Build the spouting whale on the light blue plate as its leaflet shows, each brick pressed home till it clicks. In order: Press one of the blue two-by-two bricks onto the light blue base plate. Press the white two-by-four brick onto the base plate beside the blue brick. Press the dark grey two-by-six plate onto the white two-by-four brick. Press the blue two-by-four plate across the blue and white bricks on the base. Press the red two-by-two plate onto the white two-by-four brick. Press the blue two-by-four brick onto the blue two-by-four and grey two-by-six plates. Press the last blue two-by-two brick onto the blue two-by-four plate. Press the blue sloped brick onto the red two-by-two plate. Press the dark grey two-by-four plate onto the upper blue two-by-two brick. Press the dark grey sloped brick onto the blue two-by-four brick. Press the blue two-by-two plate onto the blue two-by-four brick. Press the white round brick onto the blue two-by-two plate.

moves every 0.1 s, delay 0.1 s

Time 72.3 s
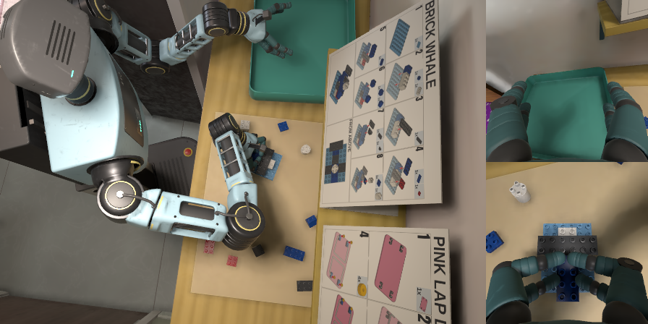C577 R513773322548586481462500407005t519489607i519511606m481519609r481483609e499699262 L531716403587547517504528404112t519566631i519434631m481434631r481566631e428744398

Rt500510493i500487490m500482487r500517487
Rt500514488i500480482m500476479r500523479
R499500499t500511491i500485486
Rt500507495i500490492m500478482r500521481
Rt500504498i500494496m500482487r500518486
Rt500501500i500498499m500486491r500514490
Rt500498501i500503501m500491494r500509494
Rt500495503i500507504m500496498r500504498
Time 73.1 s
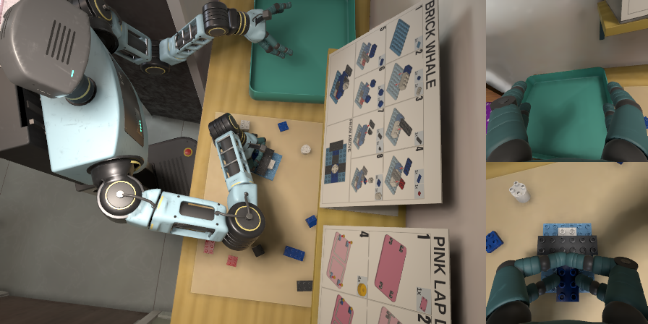C577 R513773321548586481462500407000t519494605i519505603m481519609r481483609e499699262 L531716403587547517504528404112t519566631i519434631m481434631r481566631e428744398

Rt500495503i500507504m500497498r500503498
Rt500498501i500502502m500495497r500505497
Rt500507495i500491493m500486490r500514490
Rt500513489i500482484m500479482r500522481
Rt500513489i500482483m500477479r500523478
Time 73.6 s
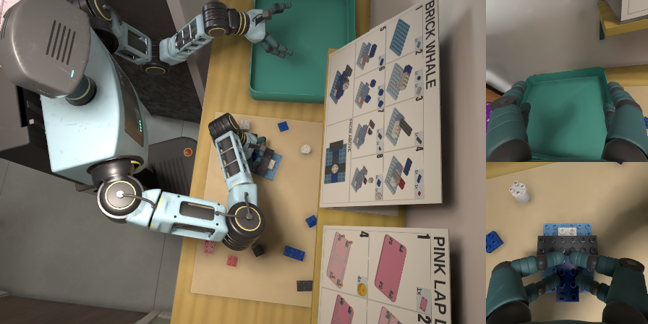C577 R513773321548586481462500407002t519491606i519509605m481519609r481483609e499699262 L531716403587547517504528404112t519566631i519434631m481434631r481566631e428744398

Rt500507495i500489492m500478482r500522482
R499501500t500504498i500494496m500482487r500518486
R499504500t500501500i500498499m500486491r500514490
R499507500t500498501i500502501m500491494r500509494
R499509500t500495503i500506504m500496498r500504498
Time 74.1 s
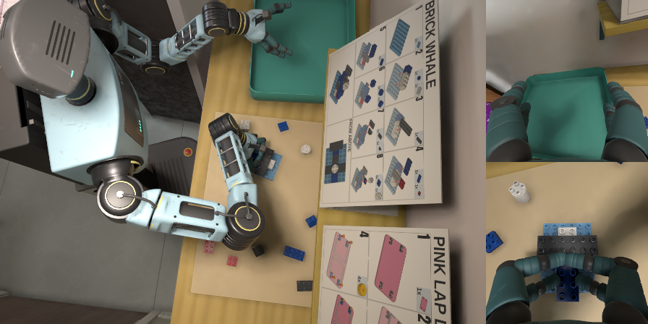C577 R513774321548586481462500407000t519494605i519505603m481519609r481483609e499700262 L530716403587547517504528404112t519566631i519434631m481434631r481566631e428744398

R500510500t500495503i500507504m500497499r500503499
R499511499t500499501i500503501m500494497r500506497
R499512499t500507495i500491493m500485491r500515491
R499513499t500513488i500483483m500478483r500521483
Rt500512489i500483484m500476482r500523482
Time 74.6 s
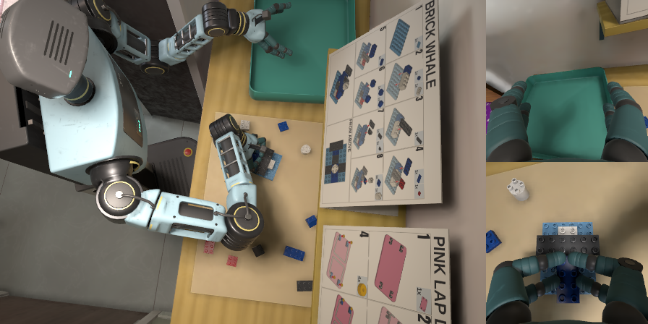C577 R513775322547586481462501407000t519494604i519505602m481519607r481483607e499700262 L530716403587547517504528404112t519566631i519434631m481434631r481566631e428744398

R498512499t500508494i500489491m500477484r500522484
R498513499t500505497i500493496m500481488r500518488
Rt500502499i500497499m500484492r500514492
R498513499499500498500t500499501i500501501m500489496r500510496
Rt500496503i500505504m500494500r500505500
R498512500t500494503i500507504m500497501r500503501
Rm500496502
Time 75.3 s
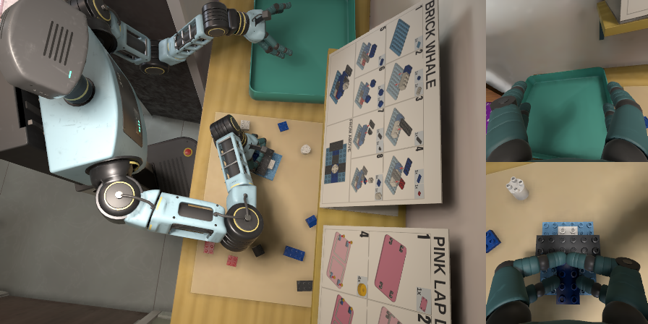C577 R513775321547586482463501407002t519491607i519508605m481520606r481483606e499700261 L530716403587547517504528404112t519566631i519434631m481434631r481566631e429744398

Rt500504497i500495496m500488496r500511496
Rt500512491i500485487m500480489r500518489
Rt500515488i500481482m500476484r500522484
Rt500509492i500487488m500477484
Rt500505496i500492494m500480488r500519488
Rt500502499i500496498m500483493r500515493
R498509499t500499501i500500501m500488497r500511496
R498506499t500496502i500505503m500492500r500506499
R498503499t500495502i500506503m500493500r500505500
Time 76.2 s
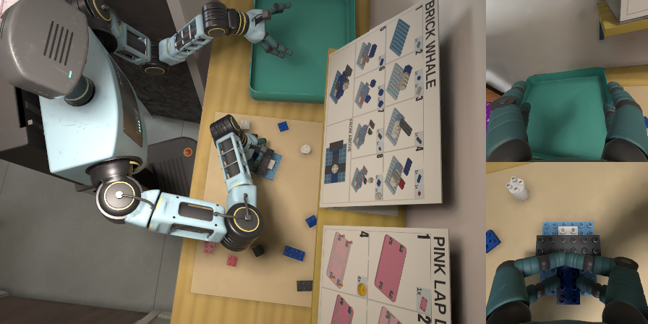C577 R513775322547586482463501407000t519493605i519505603m481520606r481483606e499700261 L530716403587547517504528404112t519566631i519434631m481434631r481566631e429744398

R498500499t500491503i500511504m500496501r500502501
R499498500t500487503i500515504m500500502r500499502
R499498500t500488502i500514503m500501502r500497502
R499496500i500509502m500502502
R499493498t500498500i500503501
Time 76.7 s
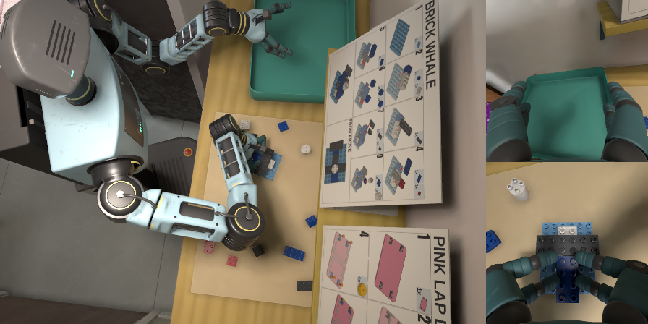C577 R513775321548586481462501407026t519478609i519521608m481519608r481481609e499700262 L531716403587547517504528404112t519566631i519434631m481434631r481566631e429744398

R498488493500503499500
R496484485500507500500t500501500
R494482474500512500500t500501500i500499500
R492484463499516500500t500501500
R490488454499520500500t500501500i500499500
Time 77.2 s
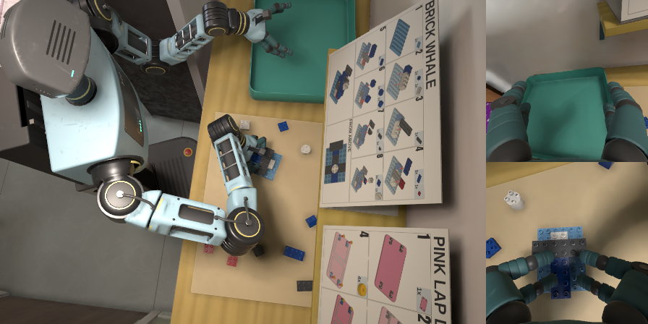C577 R512769317547586478456501410028t519478609i519522609m481520609r481480609e499698258 L531716403587547517504528404112t519566631i519434631m481434631r481566631e429744398

R489493450499522500500
R488496449499523500500t500501500i500499500
R488498449499523500500
R487500449499523500500
R487502449499524500500e480494467
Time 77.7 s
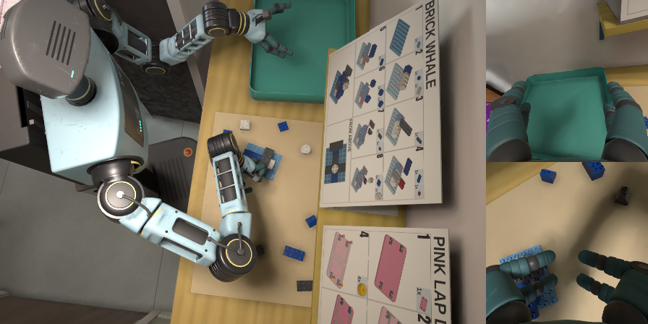C577 R507766295538586464430501428026t519479609i519521609m481520609r481480609e493696242 L531716403587547517504528404112t519566631i519434631m481434631r481566631e429744398

R487504449499524500500e479491468
R487504450499523500500e476492468
R487505450499523500500e474492470
R486506450499523500500e472492471
R487506451499523500500e471492473
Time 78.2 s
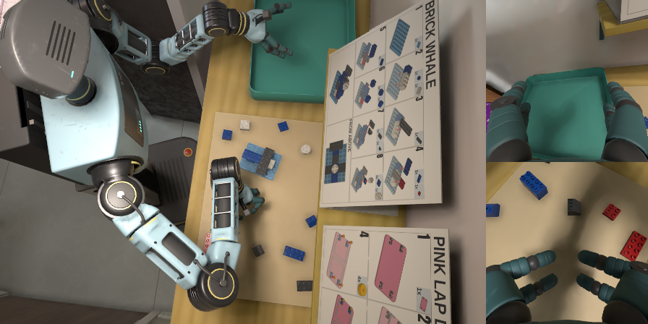C577 R501768270521585452408501461025t519479609i519521609m481520609r481480609e480692225 L531716403587547517504528404112t519566631i519434631m481434631r481566631e428744398

R486507452499522500500
R487508452499522500500
R486510452499523500500
R487510454499522500500
R488511458499520500500
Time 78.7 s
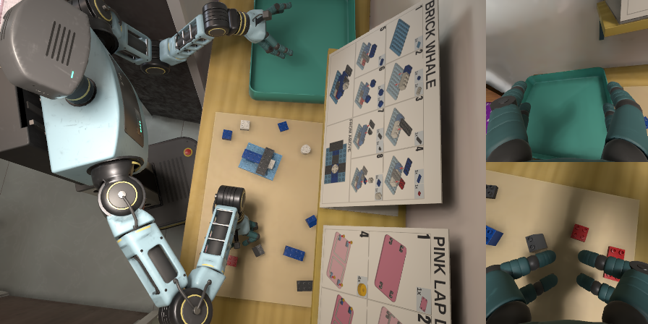C577 R495772248503585448400500495025t519479609i519521609m481520609r481480609e466688214 L531716403587547517504528404112t519566631i519434631m481434631r481566631e429744398

R489511464500517500500
R491510471500514500500
R493509478500511500500
R495508485499508500500
R497507492
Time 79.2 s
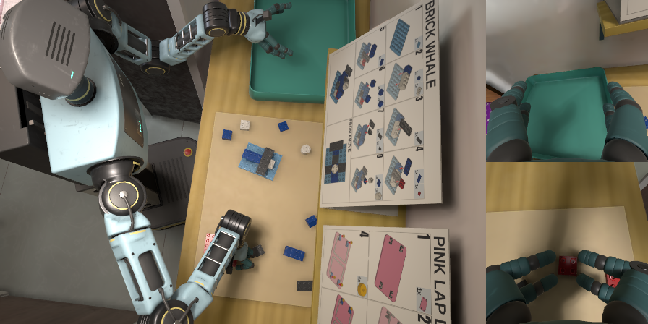C577 R491777234491585448402500518025t519479609i519521609m481520609r481480609e459686211 L531716403587547517504528404112t519566631i519434631m481434631r481566631e429744398

R498505496500502500500
hold
hold
hold
hold
hold
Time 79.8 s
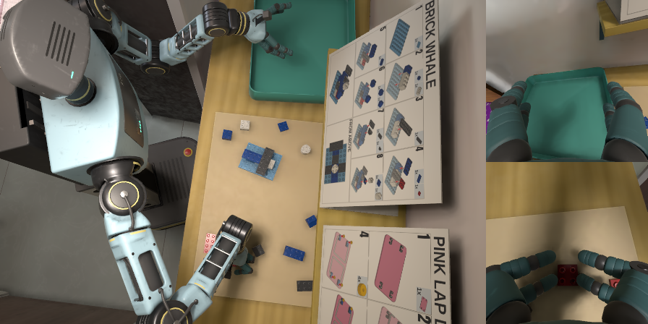C577 R490778232489585449402500521025t519479609i519521609m481520609r481480609e459686211 L531716403587547517504528404112t519566631i519434631m481434631r481566631e429744398

hold
hold
hold
R499499502
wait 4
R498502501499501500500
R498505502
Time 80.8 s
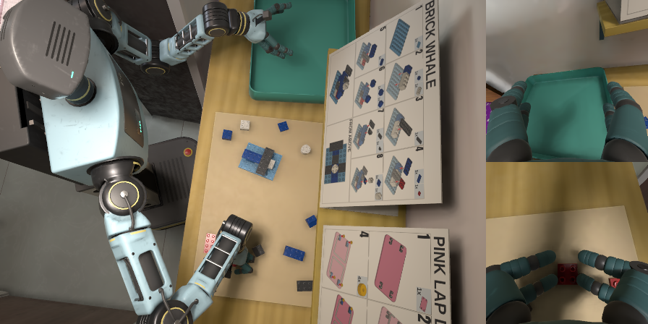C577 R490778233489585448402500521025t519479609i519521609m481520609r481480609e460686212 L531716403587547517504528404112t519566631i519434631m481434631r481566631e429744398

R498506503499501500500
R499506502
R499504501
Rt500505500i500495500m500495500r500505500
R499501500
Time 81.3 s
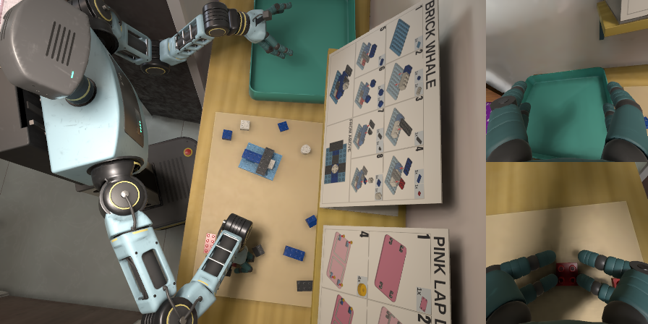C577 R490781233488585448402500522025t519479609i519521609m481520609r481480609e462688212 L531716403587547517504528404112t519566631i519434631m481434631r481566631e429744398

R499501500t500505500m500497500r500500499
Rt500505500i500495500m500500499r500499499
R499501500t500505500i500495500
R499500500t500505500
R499499501t500505500i500495500
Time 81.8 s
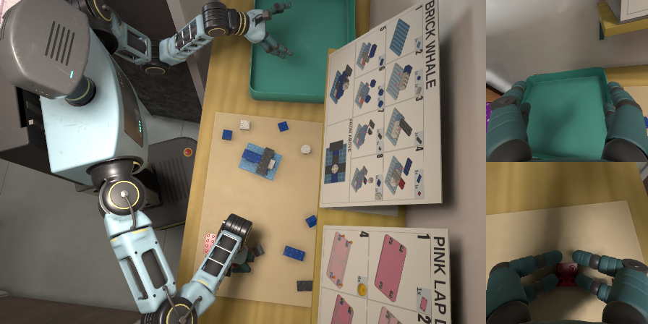C577 R490781233488585448402500522008t519489609i519513609m481519609r481480609e462688212 L531716403587547517504528404112t519566631i519434631m481434631r481566631e429744398

R499498501t500505500i500495500
Rt500505500
R499497500t500504500i500495500
Rt500503500i500495500
R499496500t500501498i500498498m500496498r500503498
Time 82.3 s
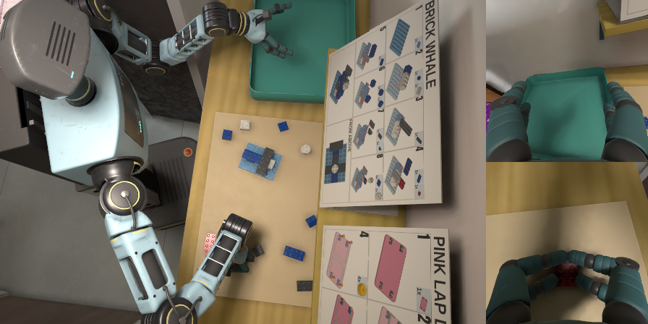C577 R490781233488585448402500522000t519494610i519507609m481519609r481480609e461688212 L531716403587547517504528404112t519566631i519434631m481434631r481566631e429744398

R499496501t500501498i500499498m500497498r500503499
R499494501t500502499i500498498m500496499r500504499
R499494501t500502499
R499495501
hold
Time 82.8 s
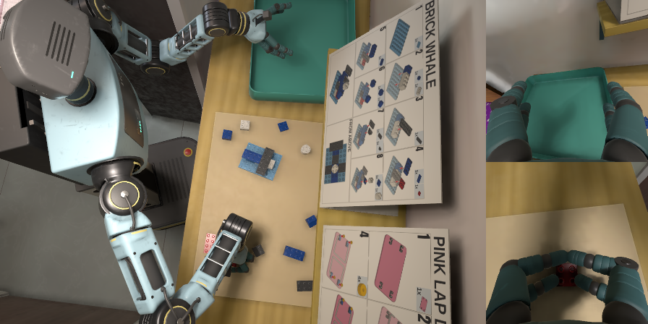C577 R490779233488585448402500522000t519495609i519507609m481518609r481481609e460687212 L531716403587547517504528404112t519566631i519434631m481434631r481566631e429744398

hold
R499499500
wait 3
Rt500501499i500498499
hold
Ri500499499
hold
R499498501t500501499
R500496503500499500500
R503492508500496500500
R507489516500492500500
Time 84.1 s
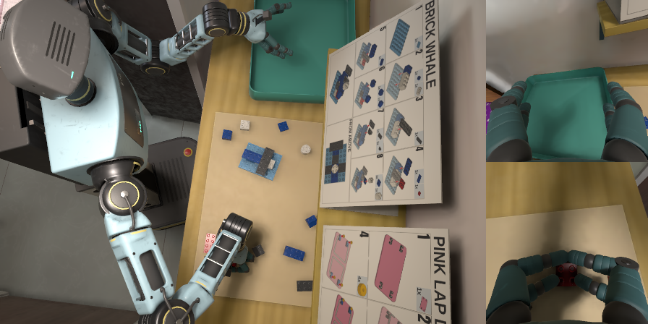C577 R491778234489585448402500521000t519495609i519508609m481518609r481481609e460687212 L531716403587547517504528404112t519566631i519434631m481434631r481566631e429744398

R512488526500487500500
R516488534500483500500
R520488540500479500500
R521488543499478500500
R521489543499478499500e531505520
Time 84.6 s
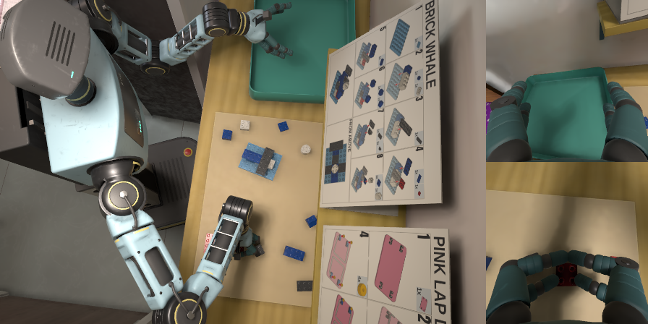C577 R499772248503584446400500494000t519495609i519508609m481518609r481481609e469690217 L531716403587547517504528404112t519566631i519434631m481434631r481566631e429744398

R520490544500478499500e530505522
R521491544500478500500
R521492544500477500500
R521492544500477500500
R521493545500478499500
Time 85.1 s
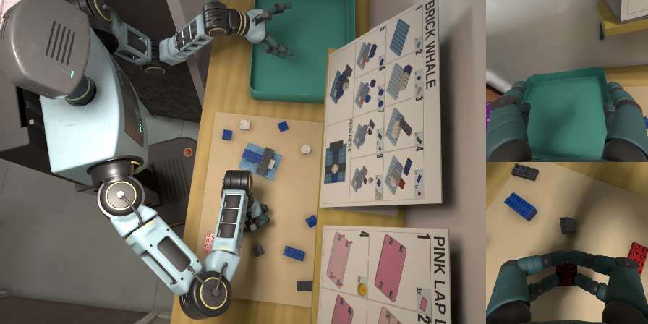C577 R508769266519584449407499464000t519495609i519508609m481518609r481481609e480692225 L531716403587547517504528404112t519566631i519434631m481434631r481566631e429744398

R520494545500478500500
R520495545500478500500
R520495545500477500500
R520496546501477499500
R520497546501477499500
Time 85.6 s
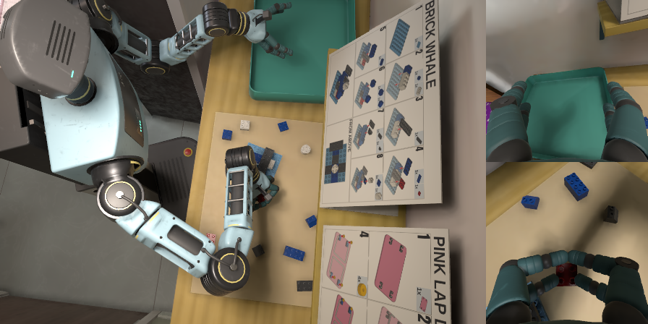C577 R519766288536584459427499432000t519495609i519508609m481518609r481481609e491694239 L531716403587547517504528404112t519566631i519434631m481434631r481566631e428744398

R520499545501478499500e516497528
R519500544500478500500e514499528
R517502541500480500500e512498525
R514505536501482499500
R511507529501486499500
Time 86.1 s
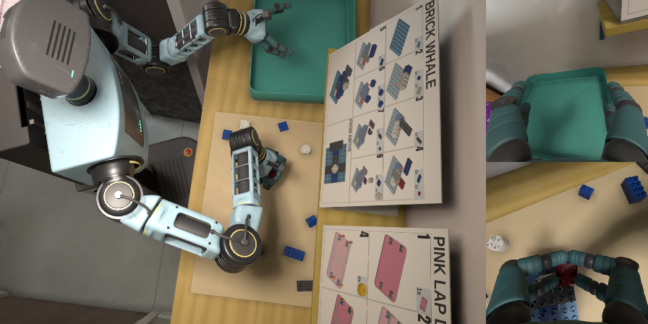C577 R528767307547584473452499412000t519495609i519508609m481518609r481481609e497694251 L531716403587547517504528404112t519566631i519434631m481434631r481566631e428744398

R508508522501489499500
R505509514501493500500
R503508508501496500500
R501506503
R499503501500499500500
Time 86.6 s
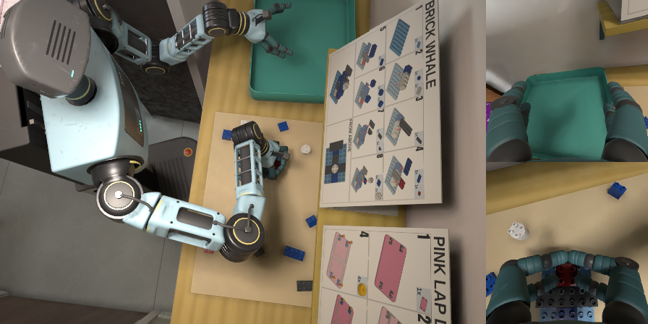C577 R531771314550584479461500408000t519495609i519508609m481518609r481481609e499695255 L531716403587547517504528404112t519566631i519434631m481434631r481566631e428744398

R499501500
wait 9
Ri500498499
R499500500
R498501500500500499500
R497503501
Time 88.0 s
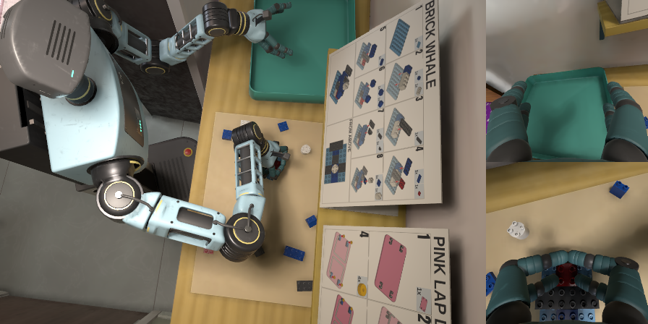C577 R531771314550584479462500408000t519495609i519508609m481518609r481481609e499695255 L531716403587547517504528404112t519566631i519434631m481434631r481566631e428744398

R497504501500501499500
R498504500
R499503500
R499502500
R499501500
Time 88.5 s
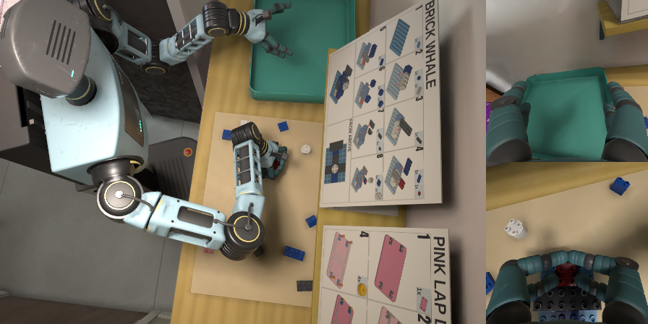C577 R530773314551583478461500408000t519495609i519508609m481518609r481481609e499697256 L531716403587547517504528404112t519566631i519434631m481434631r481566631e428744398

hold
hold
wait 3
R499500500
R499502500
R499505500i500499499
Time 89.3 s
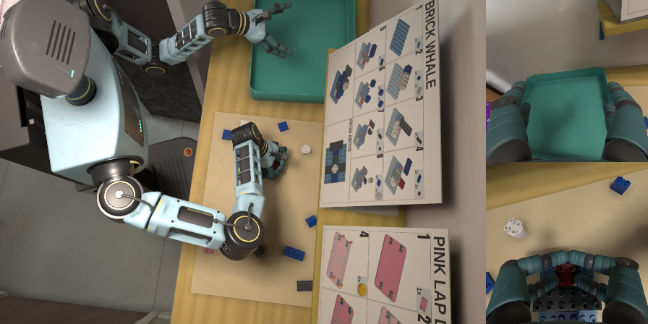C577 R530773314551583478461500408000t519495609i519508609m481518609r481481609e499697256 L531716403587547517504528404112t519566631i519434631m481434631r481566631e428744398

R499508500
R499509500
R499510500
R499511500
R499512499r500502500
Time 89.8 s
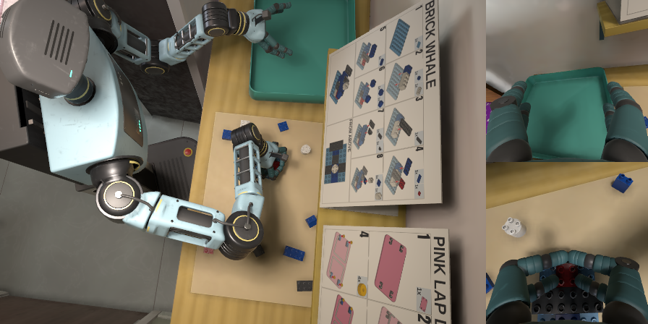C577 R530775314551583479461500408000t519495609i519508609m481518607r481482607e498698256 L530716403587547517504528404112t519566631i519434631m481434631r481566631e428744398

hold
Rm500497501
R498511500
Ri500498499
hold
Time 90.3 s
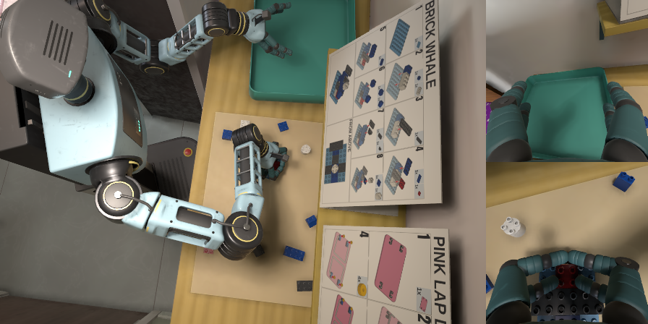C577 R531775314550584479461500408000t519495609i519508608m481518606r481481606e498698256 L530716403587547517504528404112t519566631i519434631m481434631r481566631e428744398

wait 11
R498507500
R498503500i500499499
R498501500t500497500i500502500m500498502r500501502
R498499500499500498500t500489500i500509500m500500502r500500502
R498498499t500486501i500512501m500502502r500498502
R499497499t500488501i500511501
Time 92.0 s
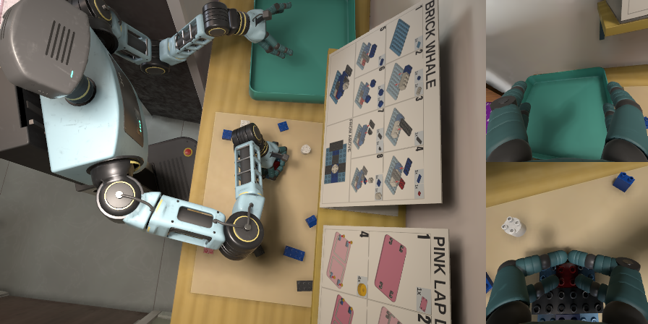C577 R530775314550584479461500408003t519491609i519510609m481518608r481481607e498697256 L531716403587547517504528404112t519566631i519434631m481434631r481566631e429744398

R499494499t500494500i500506500m500502501
R499489499r500499501
R500483495
R502479488
R506481472500499500500
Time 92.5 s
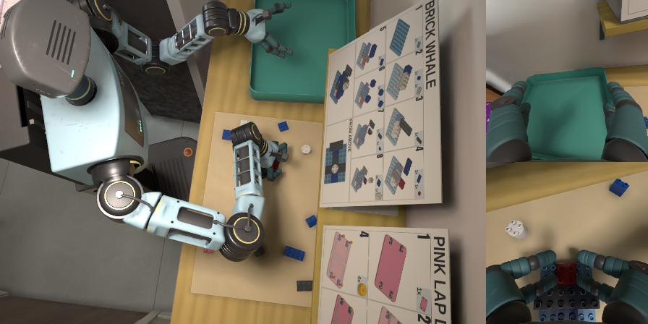C577 R530771314551583479461500408024t519480609i519520609m481520609r481480609e498696255 L531716403587547517504528404112t519566631i519434631m481434631r481566631e428744398

R509486456
R512492443500498500500
R514497437500498501500
R514501434500498501500
R514503434
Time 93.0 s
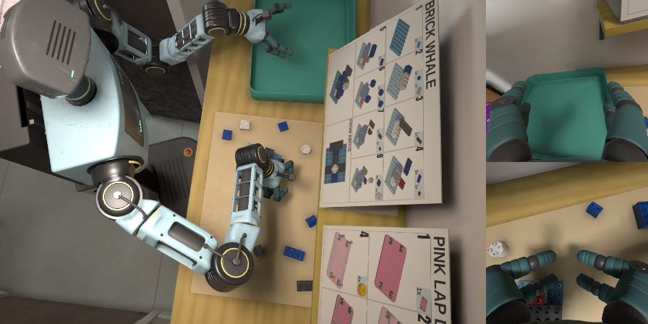C577 R535766295551584480463500407024t519480609i519520609m481520609r481479609e491690237 L531716403587547517504528404112t519566631i519434631m481434631r481566631e428744398

R514505435500498500500e465489462
R514506435
R514506437500498500500
R513508439500498501500
R511508445
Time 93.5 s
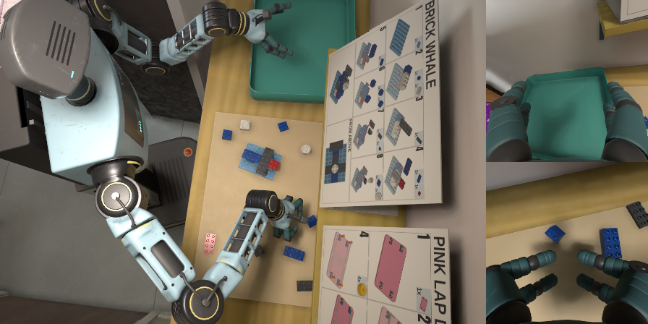C577 R542768263551584482466500406024t519480609i519520609m481520609r481479609e472686218 L531716403587547517504528404112t519566631i519434631m481434631r481566631e429744398

R509509452
R507509462500499500500
R506509471
R504508480
R502507488
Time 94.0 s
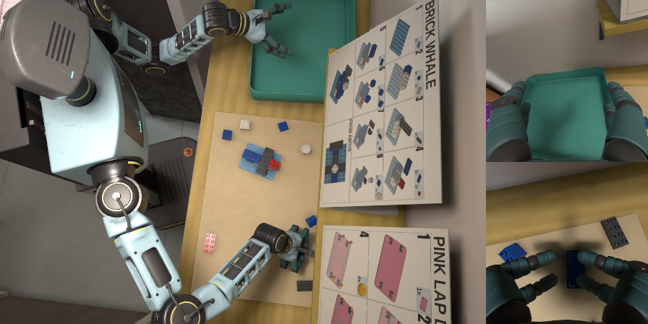C577 R546773245550585483468500405024t519480609i519520609m481520609r481479609e466686214 L531716403587547517504528404112t519566631i519434631m481434631r481566631e429744398

R500506494
hold
R499501500
hold
hold
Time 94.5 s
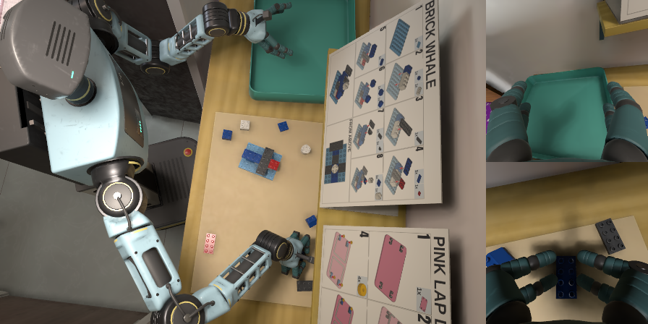C577 R547775241550585483468500405024t519480609i519520609m481520609r481479609e466686214 L531716403587547517504528404112t519566631i519434631m481434631r481566631e429744398

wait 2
R499502501
R499505502499500500500
R499506502
R499505501
R499503500
Rt500505500i500495500m500495500r500505500
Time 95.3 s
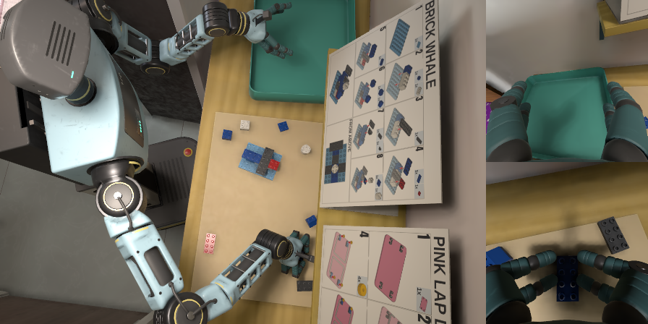C577 R547777242550585483468499405024t519480609i519520609m481520609r481479609e468687215 L531716403587547517504528404112t519566631i519434631m481434631r481566631e429744398

R499501501
R499501501t500505500m500495500r500505500
Rt500505500i500495500m500499500r500500499
R499500501t500505500i500495500m500500499
Rt500505500i500495500r500500499
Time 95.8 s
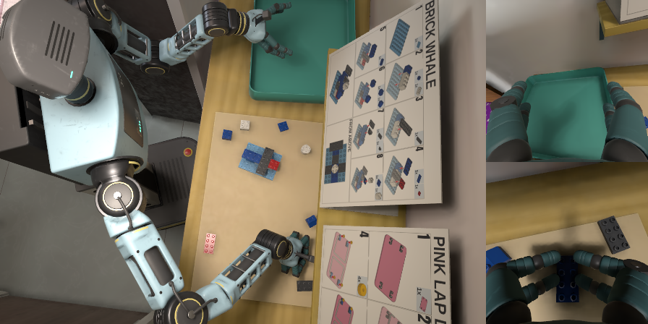C577 R547778242550585483468499405012t519487609i519514609m481518609r481482610e468687215 L530716403587547517504528404112t519566631i519434631m481434631r481566631e429744398

R499499501500500499500t500505500i500495500
Rt500505500i500495500
R499498501t500505500i500495500
R499497501t500504500i500495500
R499497500t500501499i500497498m500496499r500504498
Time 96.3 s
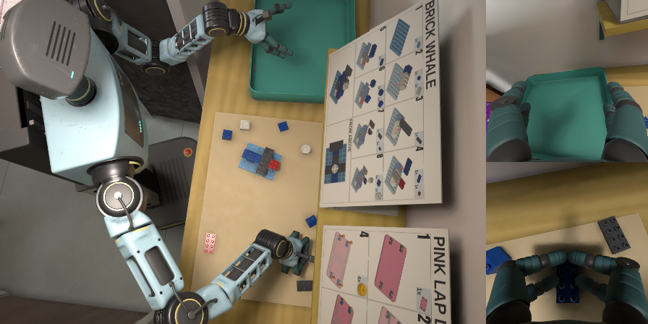C577 R547778242550585483468500405000t519494609i519507609m481519609r481481609e468687215 L531716403587547517504528404112t519566631i519434631m481434631r481566631e429744398

R499496500t500503497i500495496m500493497r500507497
R499495500t500501498i500498498m500496499r500504499
R499494501
R499493501
hold
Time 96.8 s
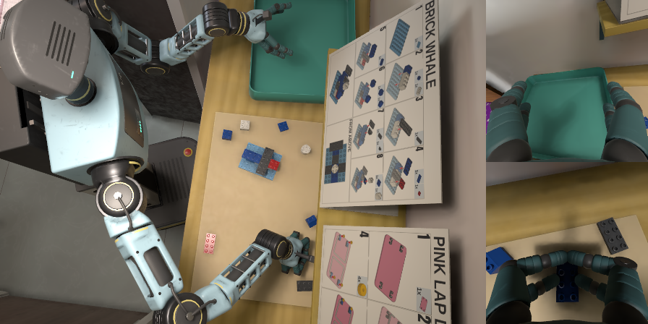C577 R547776242550585483468500405000t519494608i519507609m481518609r481482609e467687215 L531716403587547517504528404112t519566631i519434631m481434631r481566631e429744398

hold
hold
hold
R498496503
R496493507i500499499
R493489517
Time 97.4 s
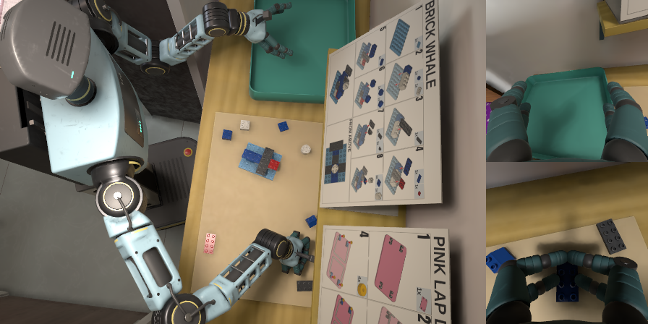C577 R547775242551585483468500405000t519494608i519507609m481518609r481482610e466686215 L531716403587547517504528404112t519566631i519434631m481434631r481566631e429744398

R490487527500501500500
R486486540
R482486550500501500500
R479487557500501500500e523500514
R478488562500501500500
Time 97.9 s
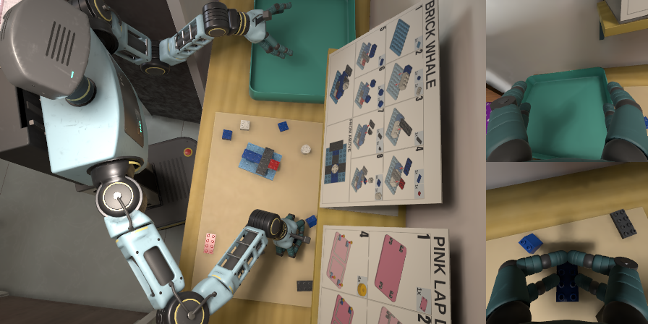C577 R540769260550585482467500406000t519494608i519507609m481518609r481482610e471686217 L531716403587547517504528404112t519566631i519434631m481434631r481566631e429744398

R478488563500502500500
R477490564
R477491564500502501500
R477493564
R477494563e536506546
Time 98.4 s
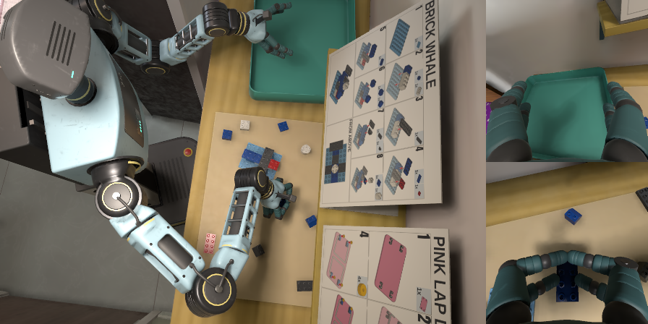C577 R531765288550585481464499407000t519494608i519507609m481518609r481482610e486689230 L531716403587547517504528404112t519566631i519434631m481434631r481566631e429744398

R478495561500501500500
R479497555
R482499548501501500500
R485502539
R488503531501501500500
